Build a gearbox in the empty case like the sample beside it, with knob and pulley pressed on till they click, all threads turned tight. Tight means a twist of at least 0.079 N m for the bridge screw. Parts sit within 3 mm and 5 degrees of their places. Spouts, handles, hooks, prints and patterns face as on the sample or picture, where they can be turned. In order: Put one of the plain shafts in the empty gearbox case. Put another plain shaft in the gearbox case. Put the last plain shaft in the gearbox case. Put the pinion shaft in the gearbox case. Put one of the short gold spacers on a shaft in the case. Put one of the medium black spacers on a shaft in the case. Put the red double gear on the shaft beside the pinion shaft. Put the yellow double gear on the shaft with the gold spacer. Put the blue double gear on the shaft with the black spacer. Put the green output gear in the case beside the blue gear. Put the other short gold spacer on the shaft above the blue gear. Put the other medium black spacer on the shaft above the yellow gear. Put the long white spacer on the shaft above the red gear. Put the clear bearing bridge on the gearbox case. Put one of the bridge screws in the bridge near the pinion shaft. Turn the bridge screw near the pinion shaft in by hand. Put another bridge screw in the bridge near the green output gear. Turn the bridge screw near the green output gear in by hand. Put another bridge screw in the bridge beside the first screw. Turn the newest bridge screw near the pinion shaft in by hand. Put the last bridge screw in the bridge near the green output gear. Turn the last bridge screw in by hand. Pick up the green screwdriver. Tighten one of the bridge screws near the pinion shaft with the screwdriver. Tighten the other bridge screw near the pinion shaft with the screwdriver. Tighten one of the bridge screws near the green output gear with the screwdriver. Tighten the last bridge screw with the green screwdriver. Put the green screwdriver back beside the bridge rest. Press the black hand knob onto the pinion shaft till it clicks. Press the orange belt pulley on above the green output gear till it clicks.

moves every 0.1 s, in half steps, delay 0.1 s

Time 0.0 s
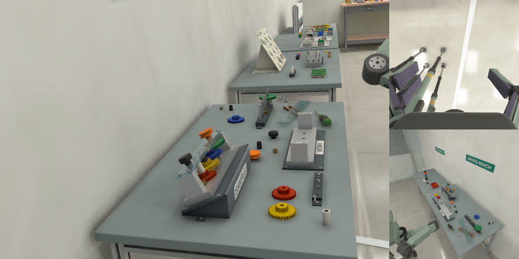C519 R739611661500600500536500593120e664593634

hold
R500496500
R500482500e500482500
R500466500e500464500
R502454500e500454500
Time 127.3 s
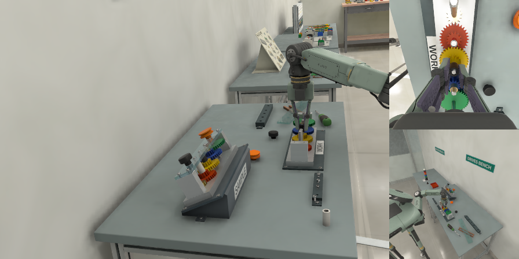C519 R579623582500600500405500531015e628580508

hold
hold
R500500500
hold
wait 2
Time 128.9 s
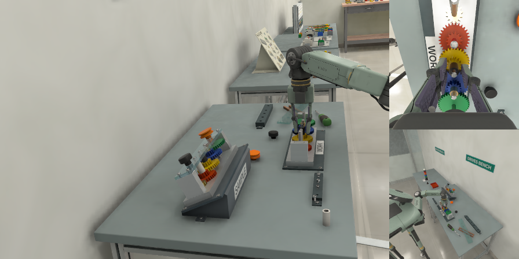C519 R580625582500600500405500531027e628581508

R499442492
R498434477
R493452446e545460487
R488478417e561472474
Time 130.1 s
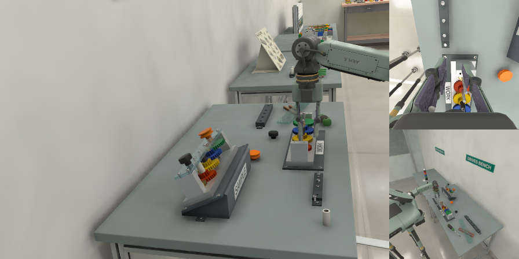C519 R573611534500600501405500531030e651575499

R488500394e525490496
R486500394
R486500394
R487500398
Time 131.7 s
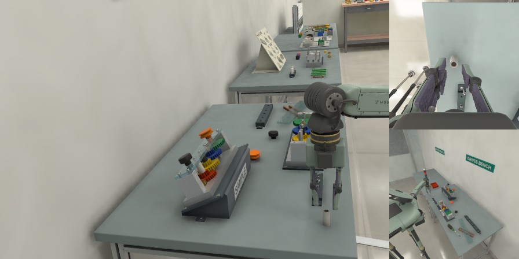C519 R564629463500600500405500531030e645585498

hold
hold
R500516500
R500532500
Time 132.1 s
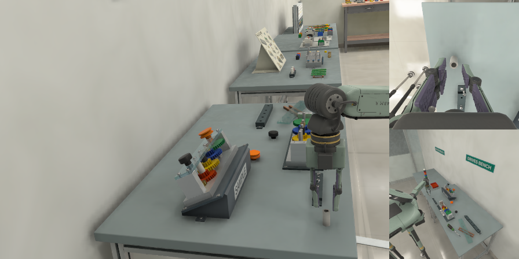C519 R564629463500600500405500531030e646586498

R500540498
R498534500
R500520500
R500506500
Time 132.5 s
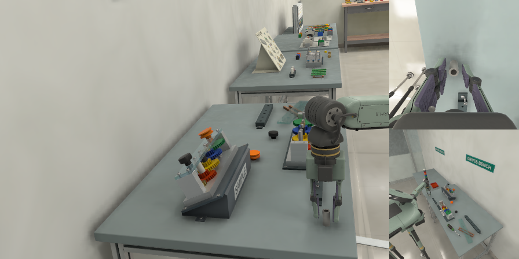C519 R564637463500600500405500531030e647589496

hold
hold
R500500500500500500479
hold
hold
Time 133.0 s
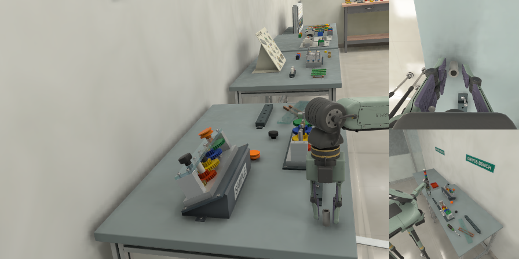C519 R564637463500600500405500531029e647590496

hold
hold
hold
hold
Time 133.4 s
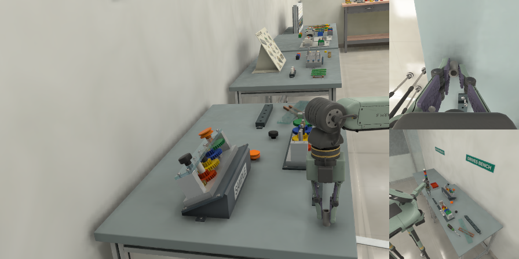C519 R564637463500600500405500531016e647590496

hold
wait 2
R500480502
R499458504
R502436513
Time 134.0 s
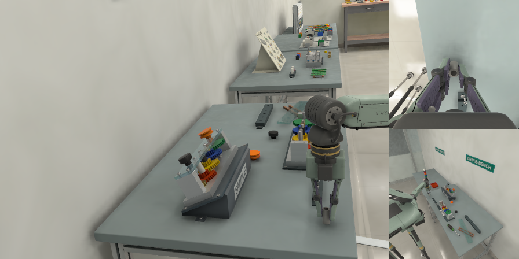C519 R564634463500600500405500531015e647589497

R502426523
R503418531
R504422537
R505434552
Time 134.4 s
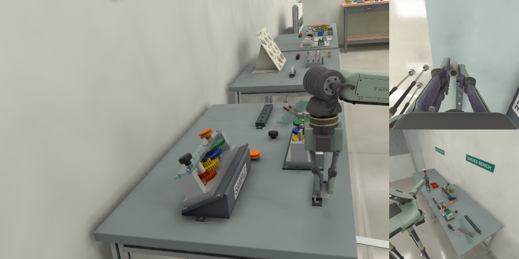C519 R565618468500600499405500531015e647581498

R507448566
R510462583
R512474595
R511484605
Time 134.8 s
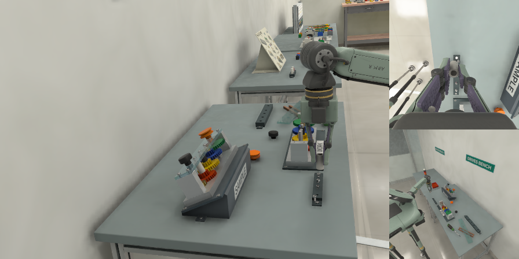C519 R566608484500600499405500531015e651575499

R510492607
R512498610
R512500608
R512500610
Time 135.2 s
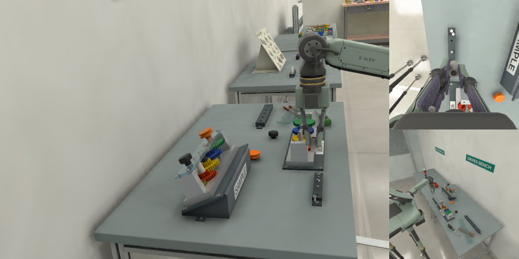C519 R569606508500600499405500531015e655572499

R510500607
R510502609
R512502610
R512500610
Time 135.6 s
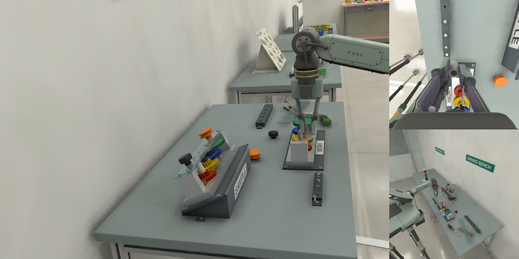C519 R571606531500600499405500531015e653570500

R511500612
R510500607e468478523
R510502609e465474527
R509506603
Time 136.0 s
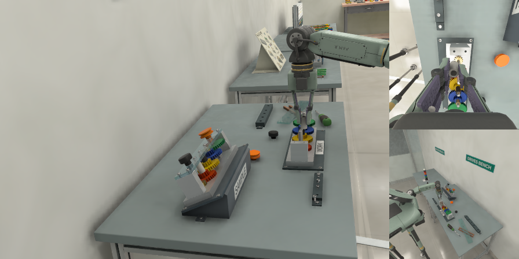C519 R574606555500600499405500531015e647566504

R509512589
R506524558
R502532525
R499522504
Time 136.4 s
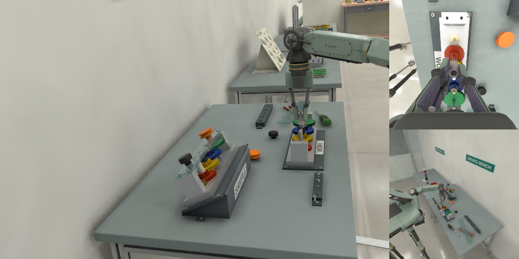C519 R576610570500600499405500531015e640563509

hold
hold
R500500500
R500502500
R500508500
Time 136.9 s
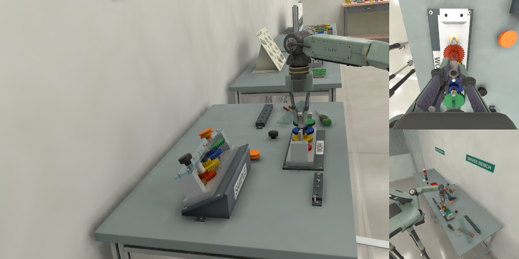C519 R576612570500600500405500531015e640564508

R500512500
R500514500
R500514500
R500522500
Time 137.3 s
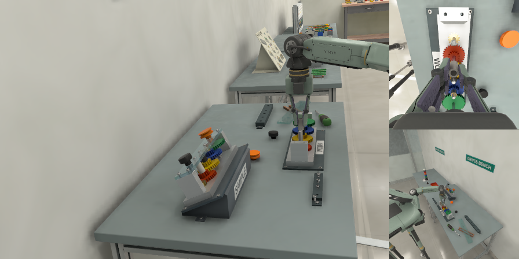C519 R576614571500600500405500531015e639565508

R500532500
R500540500
R500540500
R500532500
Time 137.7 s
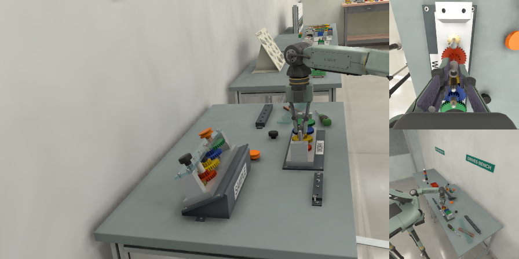C519 R576621571500600500405500530015e639568507

R500524498
R500512500
hold
hold
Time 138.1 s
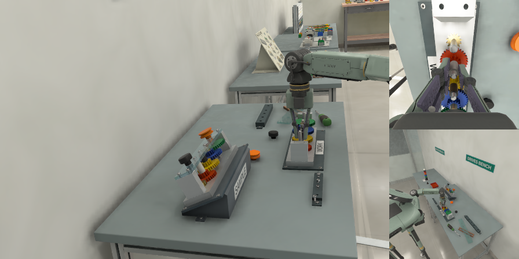C519 R576626570500600500405500531015e639570506

R500500500500500500512
hold
hold
hold
hold
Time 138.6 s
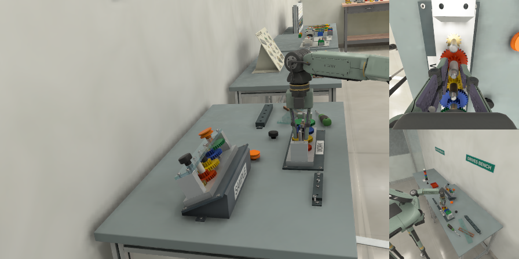C519 R576626570500600500405500531027e639570506

hold
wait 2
R500482500500500500537
R500462500
R501440504
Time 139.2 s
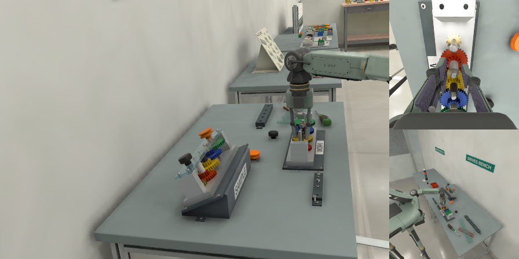C519 R576624570500600500405500531028e639570506

R503432517500502500500e489484514
R508448548500504500500e466498521
R513474577500506500500
R516490596500506500500
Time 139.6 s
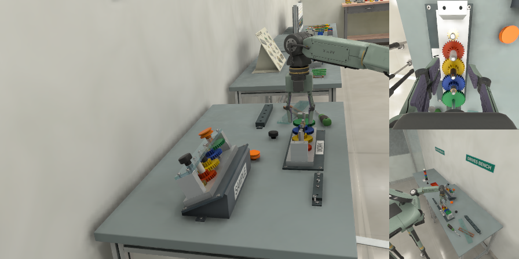C519 R577612575500600500405500532058e636567509

R519496601500506500500e439496546
R521500603500506500500e431512549
R519502605502506500500
R519502605502506500500
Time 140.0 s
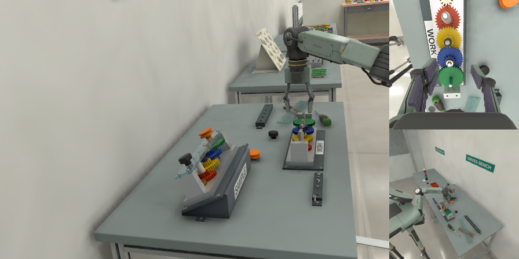C519 R581610596500600499407500536065e623566519

R519500603500506500500e433508570
R519500603500506500500e433514574
R517502602502506498500
R519500603502506500500
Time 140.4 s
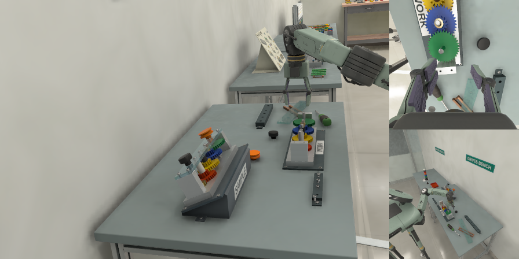C519 R585611619500600499408500540065e610566534

R521498603502506500500e454504590
R519500601502506500500e454518592
R519502603502506500500e463510597
R517502602500506500500
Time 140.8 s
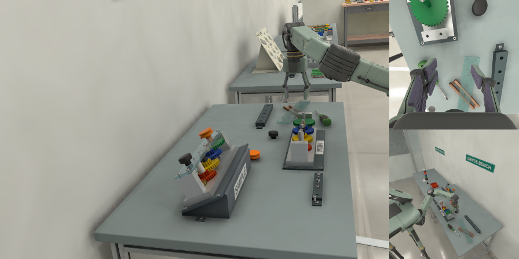C519 R589610641500600500410500544065e600566553

R519504603500506500500
R518516598502506502500
R516530594502506502500
R515542582502504500500
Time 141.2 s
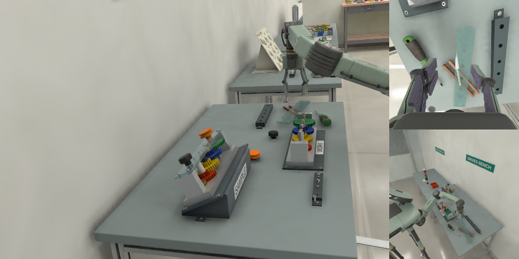C519 R593612664500600499412501548065e595566575

R511554567
R508564550
R507568540
R504558527
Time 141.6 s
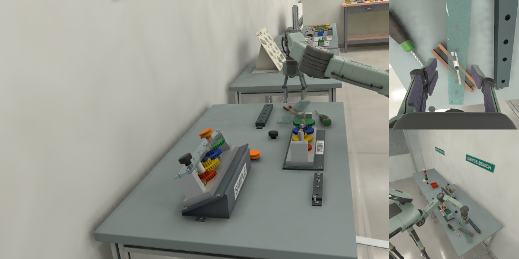C519 R596623679500600499413501550065e594571589

R502542514
R501520504
R500506500
R500500500
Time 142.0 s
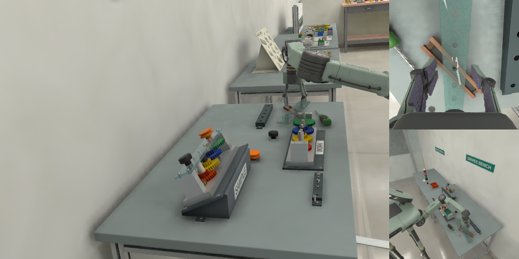C519 R597633683500600500413500550065e593575593

hold
R500502500
R500510502
R498518502
R500520502
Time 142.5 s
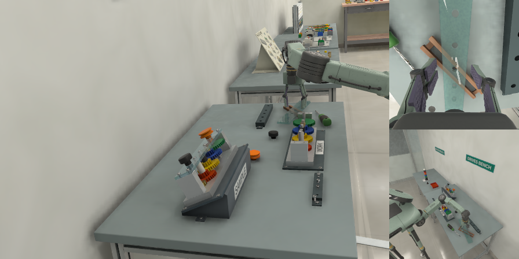C519 R597633683500600500413500550065e593575593

R500518500
R500518500
R500514500
R500508500
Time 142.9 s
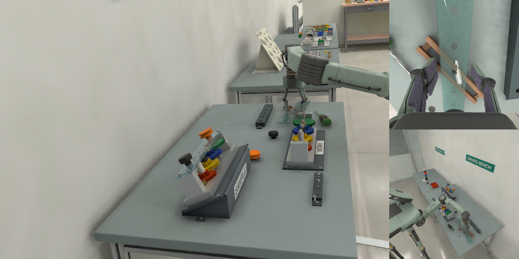C519 R596638683500600500413500550065e592577593

hold
hold
R500500500500502500477
hold
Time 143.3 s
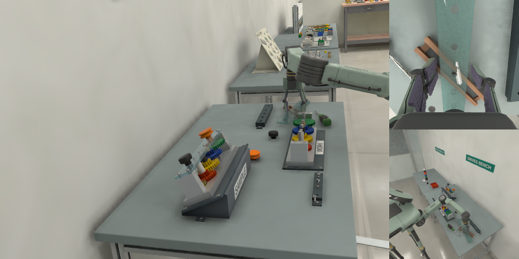C519 R596639683500600500413500550064e592578593

hold
hold
hold
hold
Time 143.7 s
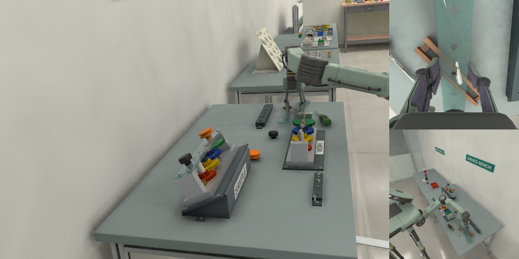C519 R597639683500600500414500550052e592578593

hold
hold
R500480500
R500460500500496500500
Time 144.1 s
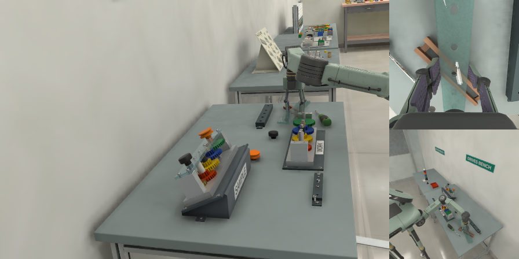C519 R597638683500600500414500550052e592578593

R497438491500474500500
R497422481500452500500
R496416473500436500500e510464475
R494422464500430500500e505478470
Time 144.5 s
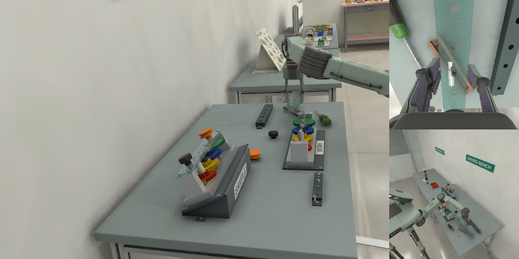C519 R596624681500600500404500528052e594571591

R490436450500430500500
R490452437500430500500e505484444
R489468431500424500500e503496438
R488480427498416498500e508488430
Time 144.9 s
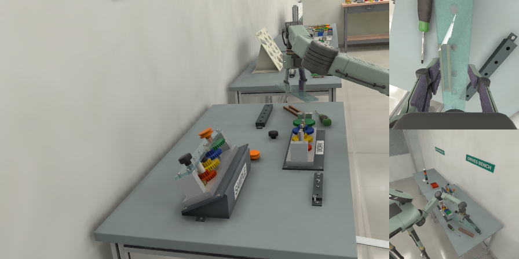C519 R594612669499600501403500475052e595566581

R486488416498412498500e507498422
R485492408500414500500e510504415
R482498402500414500500e524494407
R483498398498412500500e534486406
